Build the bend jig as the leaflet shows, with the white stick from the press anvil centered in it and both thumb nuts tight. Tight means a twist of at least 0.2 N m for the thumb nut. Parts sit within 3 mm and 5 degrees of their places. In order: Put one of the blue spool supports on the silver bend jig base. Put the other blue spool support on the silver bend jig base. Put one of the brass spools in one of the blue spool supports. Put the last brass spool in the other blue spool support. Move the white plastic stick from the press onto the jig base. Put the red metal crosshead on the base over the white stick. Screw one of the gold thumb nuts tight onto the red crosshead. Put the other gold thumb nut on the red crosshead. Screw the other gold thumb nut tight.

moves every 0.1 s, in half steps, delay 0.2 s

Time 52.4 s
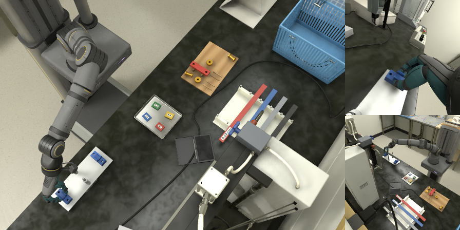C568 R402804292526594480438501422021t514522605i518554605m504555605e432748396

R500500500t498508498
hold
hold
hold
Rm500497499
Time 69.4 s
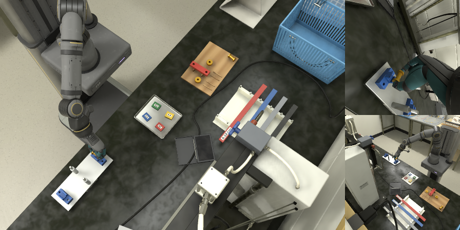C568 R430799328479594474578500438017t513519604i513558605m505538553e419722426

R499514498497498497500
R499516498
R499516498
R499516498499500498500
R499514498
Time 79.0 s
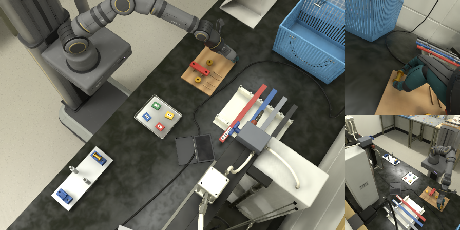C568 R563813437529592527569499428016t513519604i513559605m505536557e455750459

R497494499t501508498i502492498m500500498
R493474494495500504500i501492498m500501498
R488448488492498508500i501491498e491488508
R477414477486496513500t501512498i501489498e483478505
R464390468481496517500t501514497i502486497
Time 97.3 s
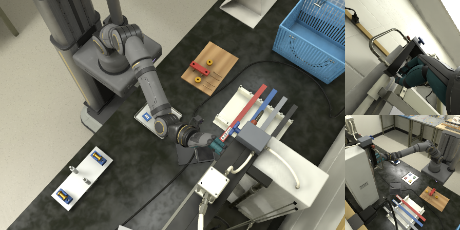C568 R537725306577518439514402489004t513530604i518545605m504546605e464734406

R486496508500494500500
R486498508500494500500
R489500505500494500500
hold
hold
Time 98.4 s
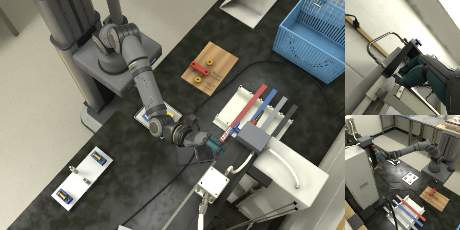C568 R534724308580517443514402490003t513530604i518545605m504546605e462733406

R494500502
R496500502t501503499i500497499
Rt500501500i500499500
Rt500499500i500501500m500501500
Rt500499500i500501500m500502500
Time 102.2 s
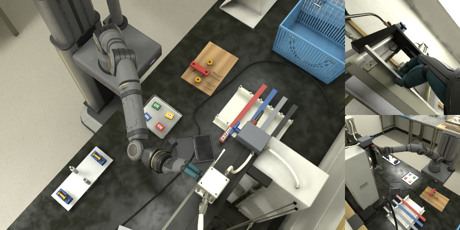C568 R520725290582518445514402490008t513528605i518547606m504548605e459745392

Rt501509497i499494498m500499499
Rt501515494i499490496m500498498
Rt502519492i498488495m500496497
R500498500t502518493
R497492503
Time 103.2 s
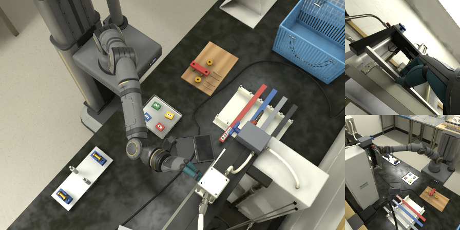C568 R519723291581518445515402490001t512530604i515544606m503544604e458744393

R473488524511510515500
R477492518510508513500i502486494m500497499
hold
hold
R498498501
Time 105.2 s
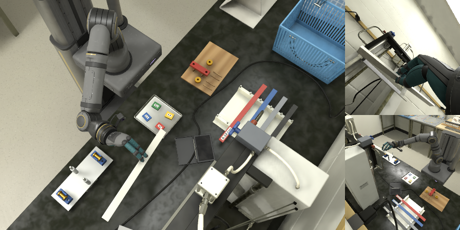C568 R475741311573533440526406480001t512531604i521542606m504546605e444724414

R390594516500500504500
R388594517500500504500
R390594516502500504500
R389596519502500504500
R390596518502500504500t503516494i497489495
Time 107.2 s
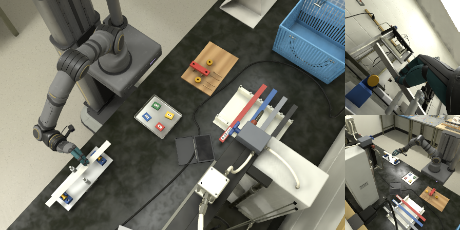C568 R423795320571538440532407480000t513531604i515545606m503544604e418746390

R500502500496500500500
R500506500490498498500e483514496
R497512499484496494500t501515494i502484493m501498499e470526495
R497516499479496491500e460534493
R496518500475496491500e456540493
R496518500473494492500t501516494i497490496e456544493
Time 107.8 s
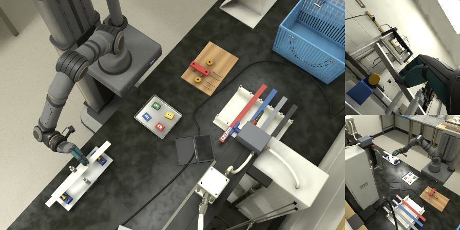C568 R423796320572534440531406484000t513531604i516545606m503544604e416748389

R495520498475494491500e455548495
R495518498475494491500e457550496
R495516498479496491500e464544498
R496512500482498494500i499487495m500495498e474534500
Re485520500
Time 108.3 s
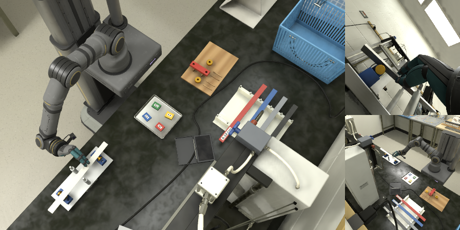C568 R422799320576519438526403502001t512531604i518544606m504546605e407756388

hold
hold
hold
hold
hold
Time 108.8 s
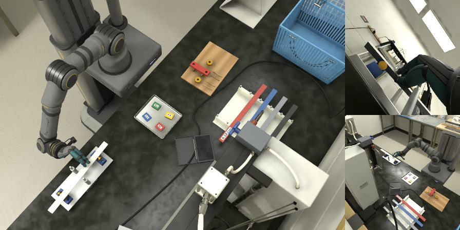C568 R421801320577513437523403509001t514530604i522543606m504544604e404761388

R503500501501502497500
R503500501501504497500e490496508
R503500501505506496500e486494512
R501500502505508496500
R502500504507510495500e486488514
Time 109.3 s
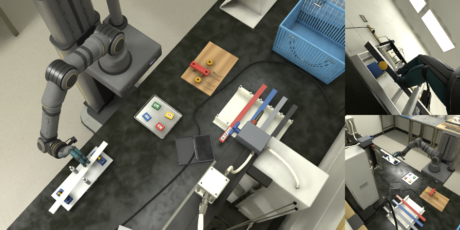C568 R421801320577512437522403508001t514530604i522543606m504544604e404761388

R502500504508510492500
R502502504510508492500e485490515
R503502501511506491500
R503502501511504491500e482498514
R503504501510504492500t502517494
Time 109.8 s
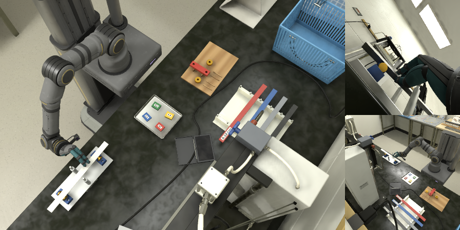C568 R421801320573512433518402502001t514530604i522542606m504544605e401759391

R501502502508502492500e482500514
R501502502506502493500
hold
hold
Ri495488494m500497498
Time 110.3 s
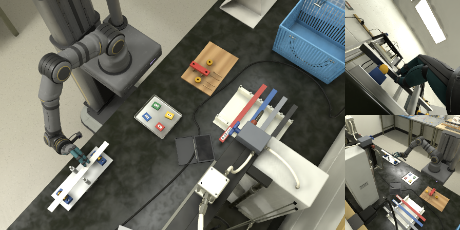C568 R421801321572512432512401496001t514530605i522542605m504545605e398758394

hold
hold
Rt504518493i502488495
hold
hold
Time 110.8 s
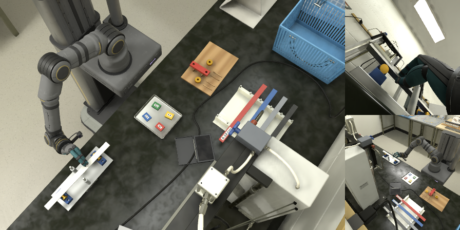C568 R421802321572511432511401495001t512530604i514543605m504544604e398758394

hold
Rt502517494i496487495
hold
Ri494487494
hold
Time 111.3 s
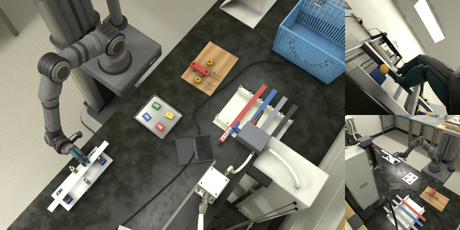C568 R421802321572511432511401495001t514530604i522543606m504545604e398758394

hold
hold
hold
R502500499500504500500
R502500499502506499500t502516494m500497499
R503500501502508499500t502515495i495488495
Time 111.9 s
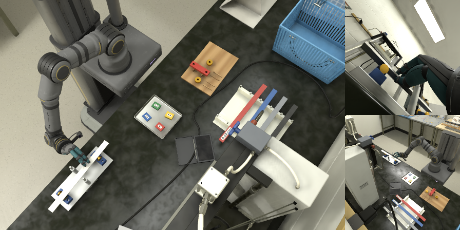C568 R421802321572511432511401495001t514530605i522542606m504545604e398758394

R503500501502508499500t502514495i495489495m500498499
R503500501505508496500t502513495i494490495m500498499
R503502501508506492500t501513496i494490496
R502502499t502512496i497491496
R502502499505502496500i499491496
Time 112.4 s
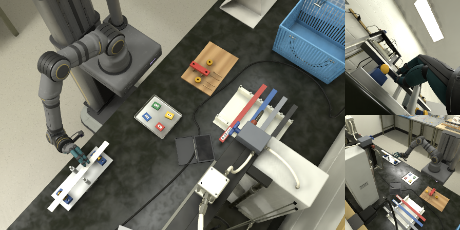C568 R421802321569512428510401493002t514530605i520543606m504545605e398757395

hold
Rt503512496i499493497m500499500
hold
hold
R502500499500498500500
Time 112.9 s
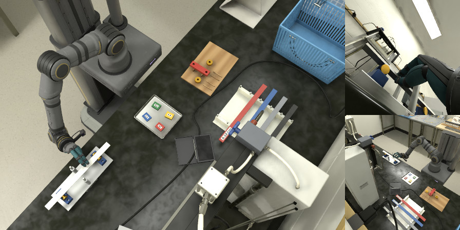C568 R421802321568512428507401490002t513529605i517542605m504545604e398757395

R502500499500494500500
R502500499500492500500
hold
R502500499501494502500
R502502499
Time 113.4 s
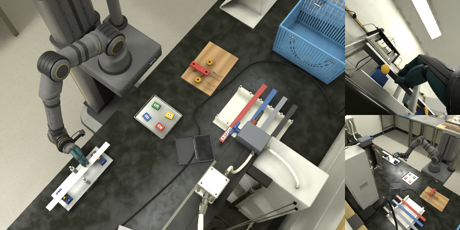C568 R421802321569512429507401490002t513529605i518542605m504545605e398757395

hold
R502502499500500500500
hold
hold
R503500501498502501500
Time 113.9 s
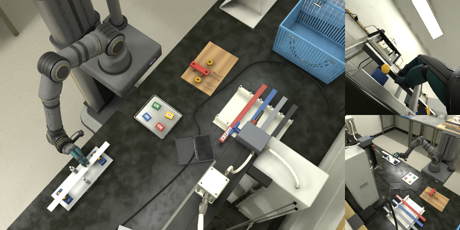C568 R421803321571513431507401490002t513529605i518542605m504545605e398758394

Rt502509497i500495498
Rt501503499i500499500
R503500501500502500500t500499500i500501500m500501500
Rt500499500i500502501m500502500
R502500499t500499500m500503500
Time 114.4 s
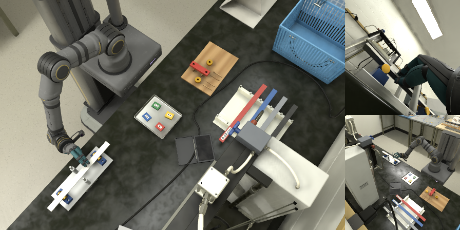C568 R421803321571512430507401490003t513528605i518543606m504545605e397758394

Rt500499500i500503501m500503500
Rt501495499i499508500m500506500
R502500499t501493499i499513500m500507500
Rt500495499i500513500
Rt500499500i500506499
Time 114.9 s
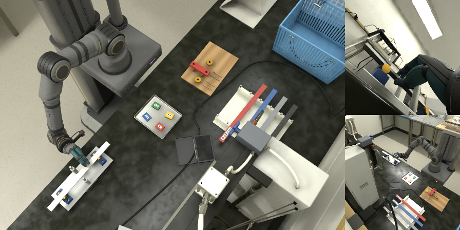C568 R421803321570512430507401490009t513525605i518546606m504549605e398758394

Rt500503500
hold
hold
R488498514i501499500e489498511
R474494526501500502500e478492525
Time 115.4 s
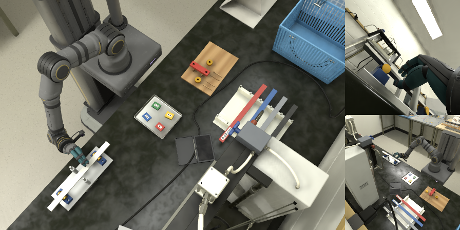C568 R421803321570512430507401490019t513523604i517555605m504554605e398758394

R469478530508500508500e480466541
R474456526515500515500e497438549
R485430517523500523500
R495412509528500530500
R509406496532500534500
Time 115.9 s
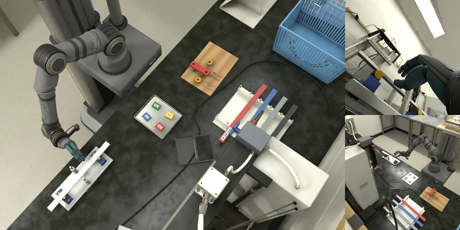C568 R417799325569519430512402486018t513524604i518554605m504554605e395754399

R521410483534500535500
R541422463534500535500
R556436448534500535500
R570446438533500538500
R579452441533498538500t499496500i500504500m500504500
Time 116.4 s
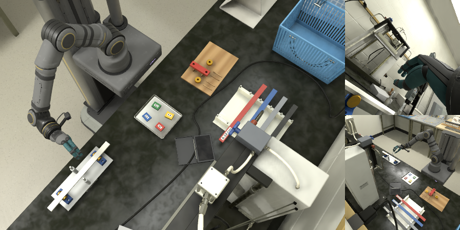C568 R420783323562549438533413465018t513524604i518554605m504554605e407734410

R590460460527492539500t499491500i500509500m500509500
R599470489521484539500
R603486528510476535500
R604502561502468530500
R599514586496462526500
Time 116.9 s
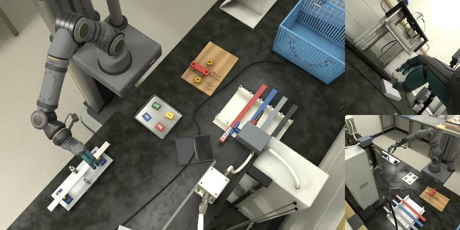C568 R436776315549574454556433452033t512516604i518562605m504562605e420727413

R598520600492458523500
R594524606490456522500
R595526608490456522500
R595526608490456522500
R595524608490454522500
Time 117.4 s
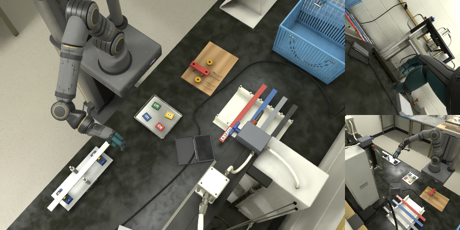C568 R455779333546581463577443471036t512515604i518563605m504563605e428721422

R596524609491454519500
R593524608491456519500
R593524608491456519500
R593524608490456522500
R595524608490456522500
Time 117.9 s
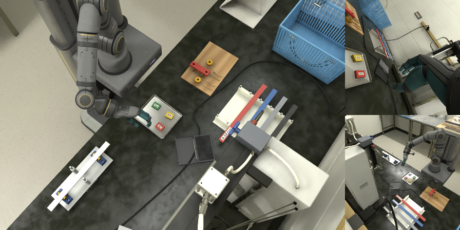C568 R474784354544585470589454500036t512515604i518563605m504563605e436719432

R595526608490456522500e529500553
R595526608491456519500e527502549
R593526608491456519500
R592526607491456521500
R592524607490456522500
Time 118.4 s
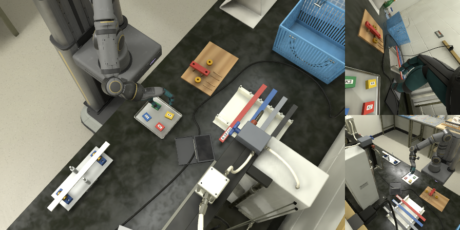C568 R493789375539589476590468530036t512515604i518563605m504563605e442718443

R595524608490456522500
R595524608489456520500
R595524608489458520500
R593524608491458519500
R592522607491458519500
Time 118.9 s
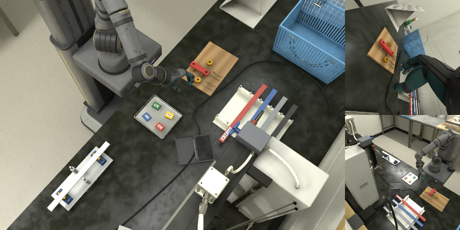C568 R512795397532593480580484557036t512515604i518563605m504563605e444719449

R588522602491460519500
R575518586491466515500
R558512567493472509500
R537506541
hold
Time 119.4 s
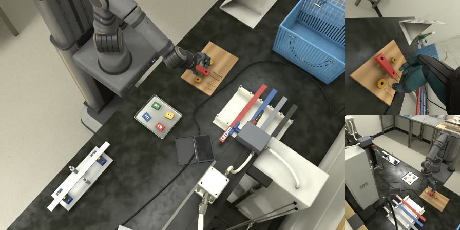C568 R528799415524595482565498576036t512515604i518563605m504563605e444719440

R509500507
hold
hold
hold
hold
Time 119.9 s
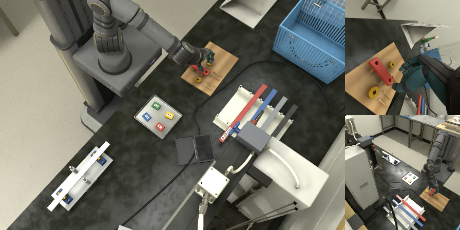C568 R533800420524595482559500581036t512515604i518563605m504563605e445719434

hold
R498500496
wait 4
R487508505501500502500
R477516512
R470526517
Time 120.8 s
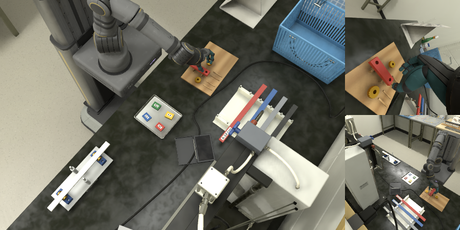C568 R533800420524595482559500581036t512515604i518563605m504563605e445719434

R470534517
R477536512
R486536508
R493534503
R498530501
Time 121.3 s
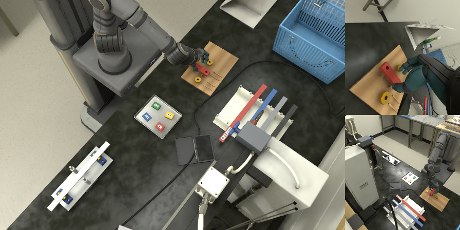C568 R528806423523596482559500581036t512515604i518563605m504563605e444719438

R499522498
hold
hold
Rt501503500i500498500m500498500
R500500500t501505500i500495500m500496500
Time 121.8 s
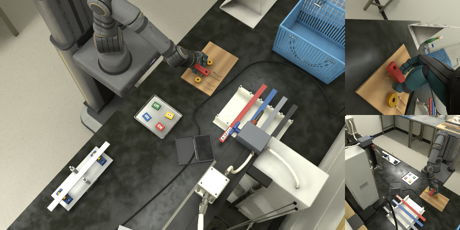C568 R527810423523596482559500581036t512515604i518563605m504563605e445719434

hold
Rt500504500i500495500m500496500
Rt500503500i500496500m500496500
Rt500503500i500496500m500496500
Rt500503500
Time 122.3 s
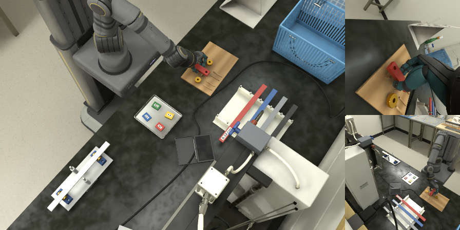C568 R527811424523596482559500581026t513520604i518558605m504559605e445719434

Rm500501500
Rt501509498i499495498m500499499
Rt501515496i499491497m500497499
Rm500496499
Rt501514496i500489497m500495499
Rt501514496
hold
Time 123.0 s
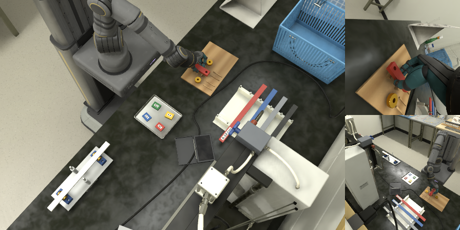C568 R527811424523596482559500581020t513524604i518555605m504556605e445719434

hold
R501478497
R500456496
R496438486502504499500e498498579
R490434476502510499500
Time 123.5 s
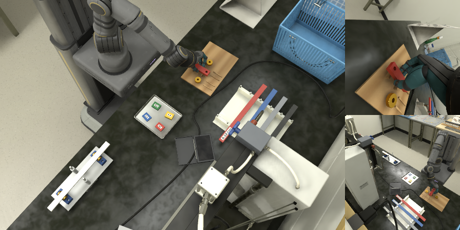C568 R527809423523596482559500581020t513523604i518555605m504556605e445719434

R481446454504520498500
R472460434506530498500
R463472411507540495500t502513496i499491497
R459478398508546494500
R457480392508550494500
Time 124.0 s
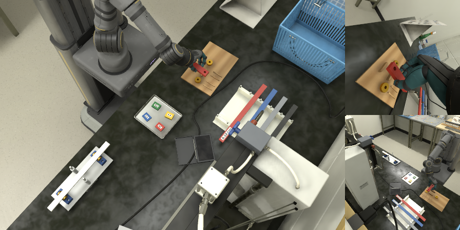C568 R524798416522596482568498573020t513523604i518555605m504556605e445719449

R455482389508550494500e506500498
R454482389507550495500t501514496
R454480389507552495500
R454480389507552495500
R454482389508552494500
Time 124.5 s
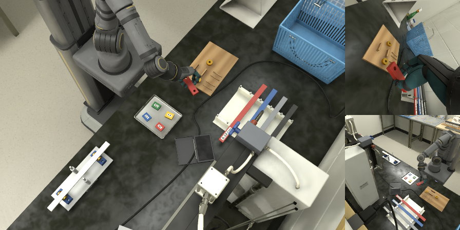C568 R516795397520596480586492550020t513523604i518555605m504556605e445719449

R453482394508550494500
R452484396507552495500
R450484402505552496500
R450486406505552496500
R447486410506552498500
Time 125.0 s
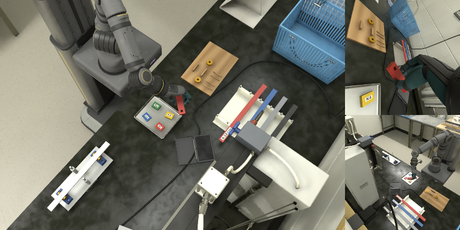C568 R505791374516596479598486512019t513523604i518555605m504556605e444719444

R445488417506552498500
R444488419504552498500
R444490424504552500500
R442490429504552500500
R441490432504552500500
